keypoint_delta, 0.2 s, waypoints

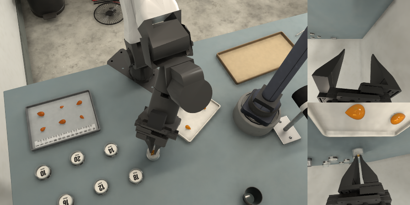R 12 557 205, -25 73 -64, 93 0 -36, 7. L 303 415 -71, -74 54 -40, 35 -21 -92, 75. Camera 581, 2 87 50, 100 -2 0

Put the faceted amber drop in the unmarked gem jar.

R500500500486500505514500495
